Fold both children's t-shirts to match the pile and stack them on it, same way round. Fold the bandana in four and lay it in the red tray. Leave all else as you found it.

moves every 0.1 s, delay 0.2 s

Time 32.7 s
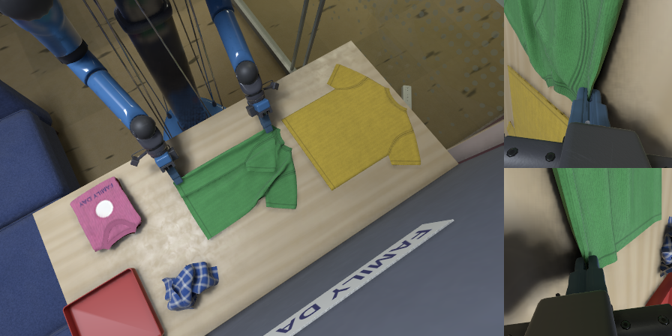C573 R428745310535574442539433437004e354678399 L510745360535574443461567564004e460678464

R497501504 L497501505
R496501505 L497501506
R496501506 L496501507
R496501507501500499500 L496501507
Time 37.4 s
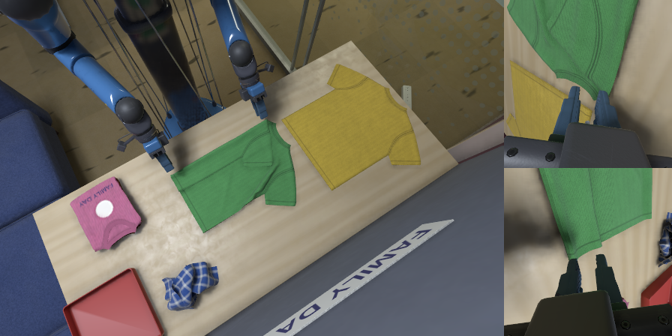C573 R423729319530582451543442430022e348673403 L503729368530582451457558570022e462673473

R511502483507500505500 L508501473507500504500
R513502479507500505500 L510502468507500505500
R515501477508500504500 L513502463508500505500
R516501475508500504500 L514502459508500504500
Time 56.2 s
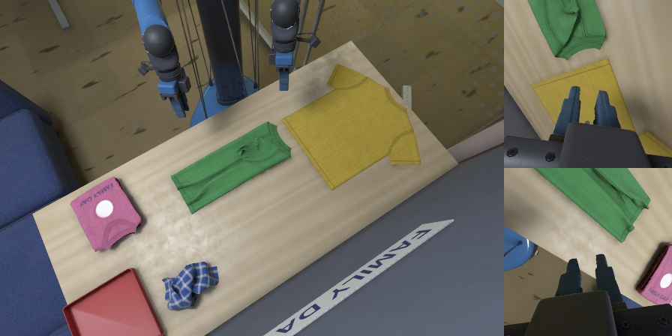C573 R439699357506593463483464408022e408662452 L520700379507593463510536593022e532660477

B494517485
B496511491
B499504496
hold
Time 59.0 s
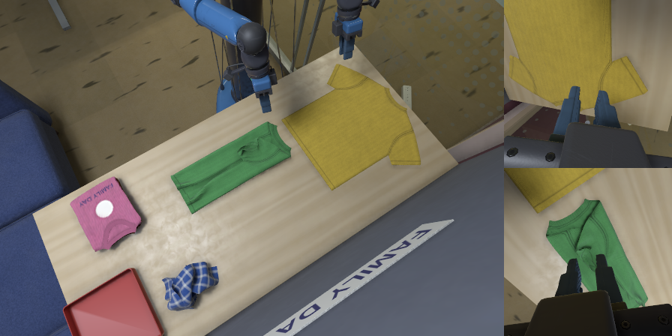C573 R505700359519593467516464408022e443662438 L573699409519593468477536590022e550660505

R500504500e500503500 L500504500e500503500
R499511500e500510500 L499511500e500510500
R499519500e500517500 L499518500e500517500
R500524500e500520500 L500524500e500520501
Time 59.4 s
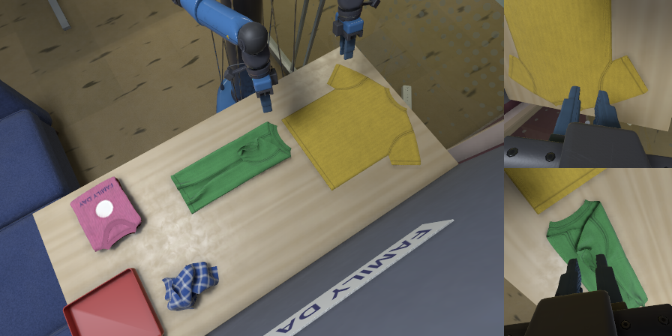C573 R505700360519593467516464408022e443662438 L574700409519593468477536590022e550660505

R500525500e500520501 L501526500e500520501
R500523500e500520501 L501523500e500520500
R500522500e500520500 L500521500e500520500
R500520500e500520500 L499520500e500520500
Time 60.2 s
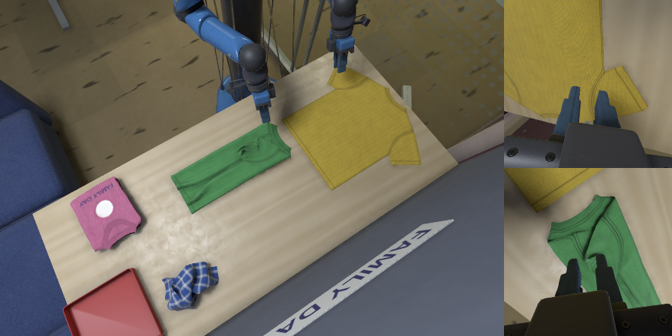C573 R505719360519593467516464408022e443679439 L573719409519593468477536590022e550677506

hold
hold
hold
R500502500
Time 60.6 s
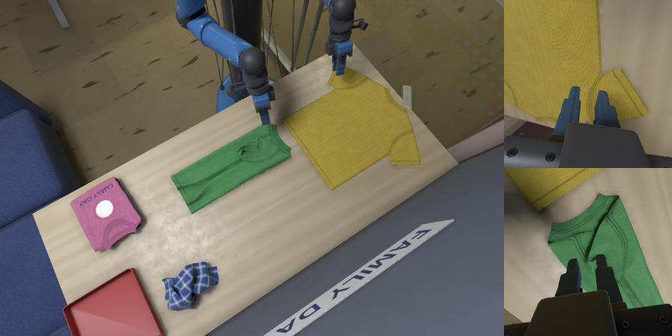C573 R505722360519593467516464408022e443684438 L573722409519593468477536590022e550683505

R501502500500500500515 L501501501500499500518
R504504502501499501500 L502503503501496501500
R508506503502497502500 L503506505502494503500
R510508504503496503500 L505508506502491504500
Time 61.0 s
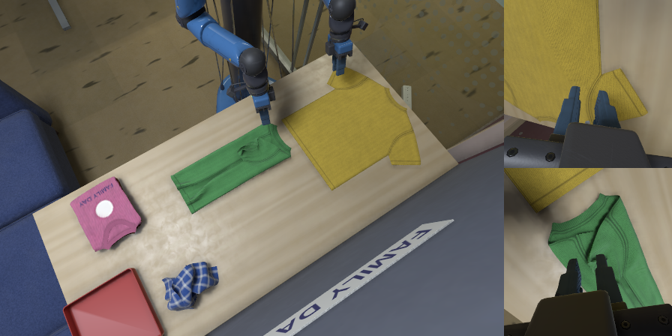C573 R505722360519593468516465408022e443684438 L573722409519593469475536590022e550682505

R512509505504495503500 L506509508503489504500
R513510505505495504500 L506510509503488505500
R514511506505495504500 L506511510503487505500
R516511507505494504500 L507512510504486505500
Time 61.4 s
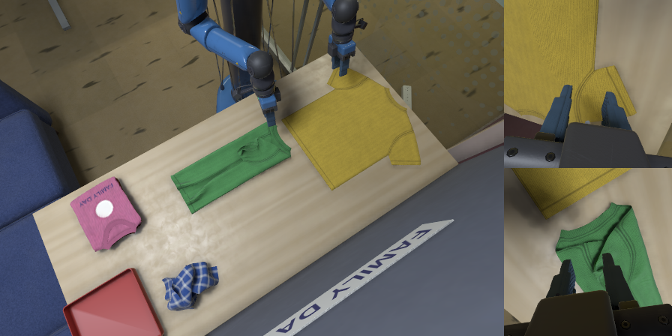C573 R510726362517595474523470407037e445686434 L576725412518595475461530587040e548683504

R516512507505493504500 L507512511504485506500
R517512507506493505500 L507512512504485506500
R517512507506494505500 L508512512504485506500
R517512507505494504500 L508513511505485506500
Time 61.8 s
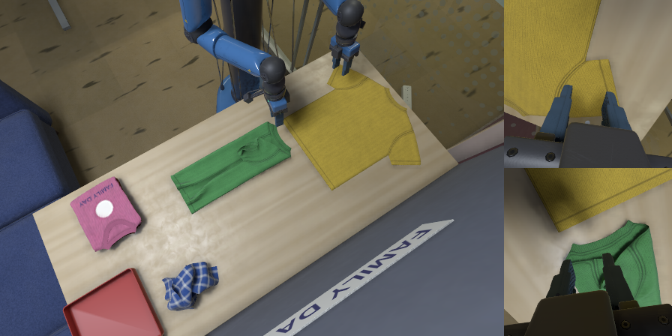C573 R517731365512598482534479408037e449688427 L579730417514598484440521577040e545683502

R516512507505494504500 L507512511504485505500
R515512506505494504500 L507511511504486505500
R515511506505494504500 L507511510504487505500
R514510506505495504500 L506510509503488505500
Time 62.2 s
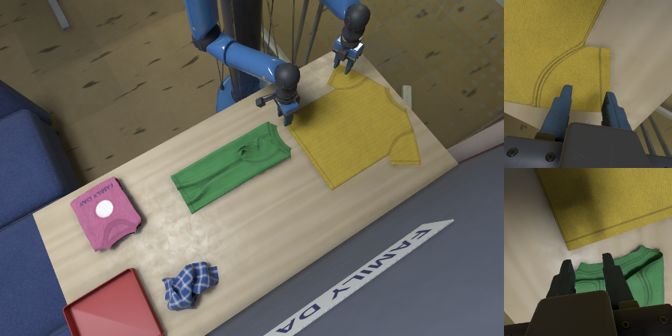C573 R525735367506599491543489410037e456689420 L582735422508599493423511562040e542684498

R512509505504496503500 L505509508503489504500
R510508504503496502500 L505508507503490503500
R507506503503497502500 L504506506502493503500
R504503502 L502503503501496501500
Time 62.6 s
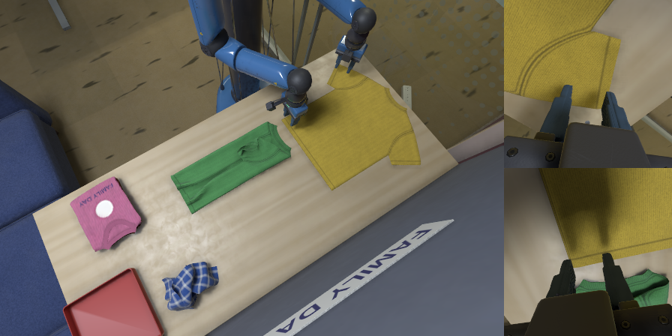C573 R530739370502600497550497413037e463689415 L584739426502600498413503549040e540685494

L500501501
L499501500500500500500
R499501500
hold
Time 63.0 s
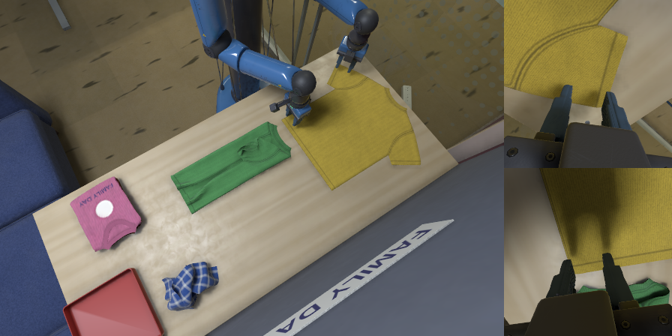C573 R532741370500600500552500415037e465689414 L586740427500600500410500543040e540685493

hold
hold
R500501499
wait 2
R500502500
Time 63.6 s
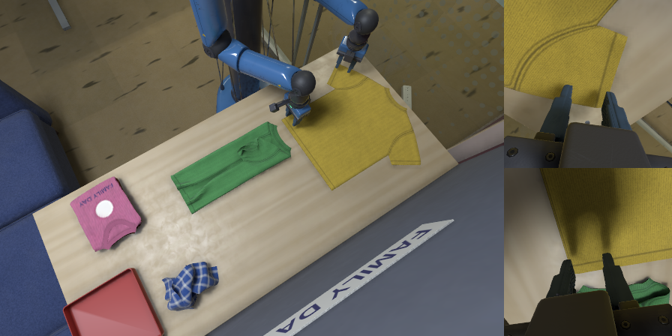C573 R532741370500600500552500414037e465689414 L585740427500600500410500543040e540685493

R499504500 L500504501
R499506500 L500507501
R499508500 L499509500
R499509500500499500500 L498509500
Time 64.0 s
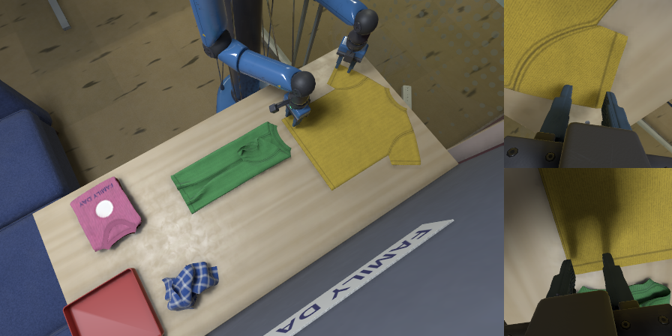C573 R532741370500600500552500414037e465689414 L585741427500600500410500543040e540685493

R499510500 L499510500
R499510499 L499510501
R499509499 L499509500
R499507500 L499507500500501500500
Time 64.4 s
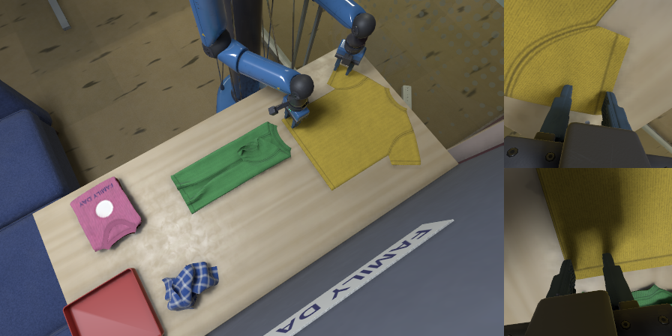C573 R531745370500600500553500415037e465689414 L585745427500600500410500543040e540685493

L500504500
L500502500
hold
hold
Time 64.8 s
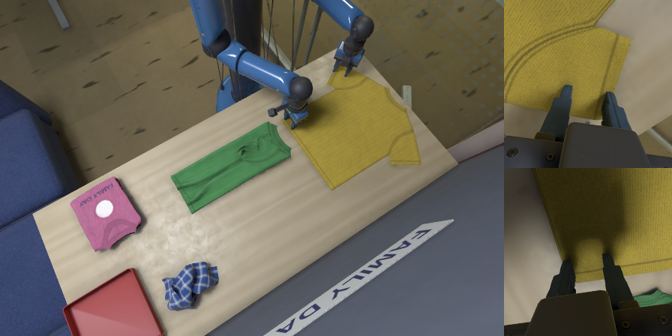C573 R531747370500600500553500415037e464689414 L585747427500600500410500544040e540685493

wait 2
R500502500 L500502500
R500503500 L500503500
R500503500 L500503500
hold
R500503500 L500503500
R500504500
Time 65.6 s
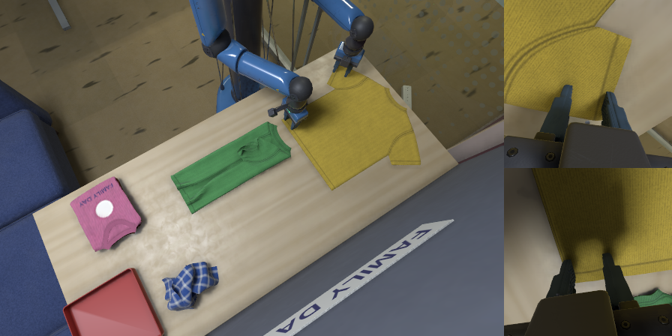C573 R531748370500600500553500415037e464689414 L585748427500600500410500544040e540685493

L500504500
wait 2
R500504500500500501495 L500503500500500500495
hold
R499503500
hold
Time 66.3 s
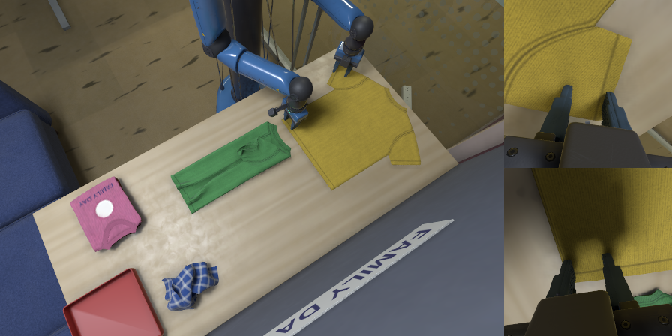C573 R531748370500600499553500415037e465689414 L585748427500600500410500544040e540685493

R499504501500500500497 L500504501500500500496
hold
R499504500501500500496 L500503500500500500495
hold
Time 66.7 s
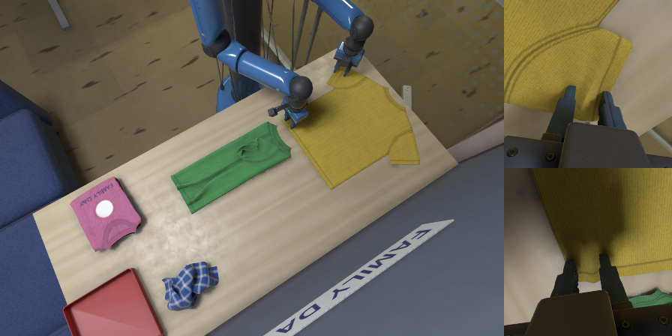C573 R531748370500600499553499415029e464689414 L585748427500600500410500544031e540685493

R499504501500500501496 L500503500500500500497
hold
R499504500501500500496 L500504500501500500495
hold
